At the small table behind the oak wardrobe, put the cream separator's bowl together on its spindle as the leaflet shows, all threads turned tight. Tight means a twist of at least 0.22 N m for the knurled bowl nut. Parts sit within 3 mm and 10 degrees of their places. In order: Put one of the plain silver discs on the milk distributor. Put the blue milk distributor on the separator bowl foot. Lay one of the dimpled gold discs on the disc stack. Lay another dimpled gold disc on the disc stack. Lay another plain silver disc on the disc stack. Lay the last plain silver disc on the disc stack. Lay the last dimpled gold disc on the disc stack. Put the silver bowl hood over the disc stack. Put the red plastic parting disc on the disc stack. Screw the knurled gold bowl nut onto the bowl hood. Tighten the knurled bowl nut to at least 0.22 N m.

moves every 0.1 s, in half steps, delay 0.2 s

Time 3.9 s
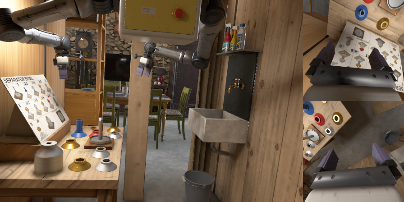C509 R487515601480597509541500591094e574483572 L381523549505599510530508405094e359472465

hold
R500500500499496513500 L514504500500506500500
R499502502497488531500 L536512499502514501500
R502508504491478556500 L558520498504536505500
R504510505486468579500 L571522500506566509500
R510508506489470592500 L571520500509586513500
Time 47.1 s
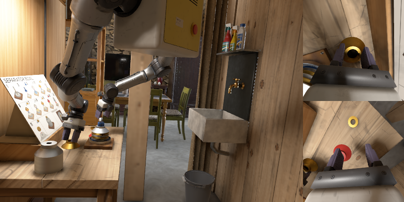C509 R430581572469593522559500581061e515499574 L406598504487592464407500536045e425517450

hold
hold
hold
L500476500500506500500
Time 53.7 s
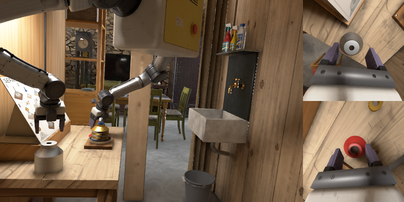C509 R426590554469593522558500581061e508507567 L407570448483594529586500551073e384487370

L499508502
hold
hold
hold
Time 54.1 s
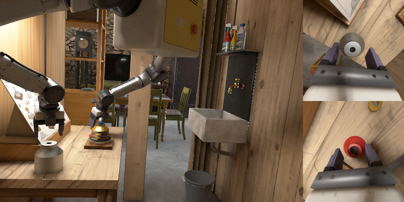C509 R426590554469593522558500581061e508507567 L407572448483594529586500551073e384488371

R498520499 L503520499
R498540499 L503540499
R501542498501500498500 L503542499
R500532500501500498460 L501534498500498500460
R499518502500500500460 L500520500500500500460
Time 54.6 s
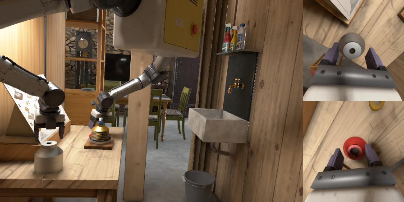C509 R425596554470593522558500581061e506510564 L407579448483594529586500551073e385491373

R500508500500500500460 L500508500500500500460
R500504500 L500504500
R500502500500500500460 L498502499500500500460
R500500500500500500460 L500500500500500500460
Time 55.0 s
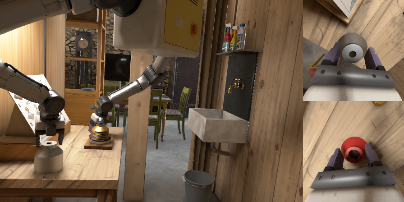C509 R425599554470593522558500582054e505511562 L407582448483594529586500552059e386493373

R502500501500500500490 L500500500500500500490
R500500500500500500490 L500500500500500500490
R500500500500500500490 L500500500500500500490
hold
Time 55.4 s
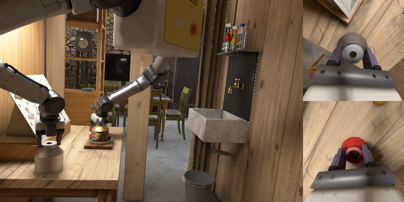C509 R425599554470593522558500582045e505511562 L407582448483594529586500551055e386493373

hold
R500480500
R501456498500498500500
R501428494500492500500
R504410486500482500500
R508406476500476500500
